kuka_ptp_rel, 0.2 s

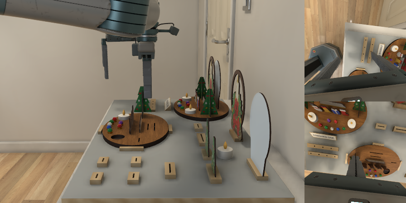R joints 79 19 -83 85 -101 92 -91, 656 -60 99, 0 0 -100, -42 -91 0, 2. L joints 83 27 -85 91 -96 92 -37, 649 123 136, 0 0 -100, 98 -17 0, 128. Torso joints 714. Camera 247 -1041 343, 39 89 -24, 92 -40 -2

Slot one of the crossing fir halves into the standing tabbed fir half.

R: PTP_REL {A1 -0.52, A2 -0.05, A3 -0.33, A4 -0.27, A5 -0.45, A6 -0.59, A7 -0.16}
R: GRIP(0.0)
